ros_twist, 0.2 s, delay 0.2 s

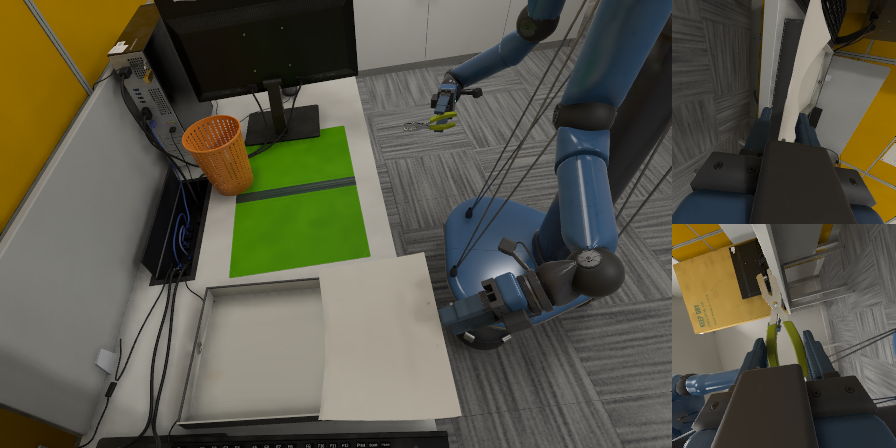R 306 -137 735, 25 97 0, -6 1 -100, 53. L 313 549 815, 86 20 -47, 46 8 88, 37. Base. Camera 402 849 1436, 18 -62 -76, -98 -14 -11

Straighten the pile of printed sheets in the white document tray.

right_twist: {linear: {x: 0.001, y: 0.000, z: -0.003}, angular: {x: -0.01, y: 0.01, z: 0.00}}
right_gripper: {position: 0.038}
left_twist: {linear: {x: 0.070, y: 0.014, z: -0.018}, angular: {x: 0.13, y: -0.09, z: 0.20}}
left_gripper: {position: 0.056}
cmd_vel: {linear: {x: 0.000, y: 0.000}, angular: {z: 0.00}}
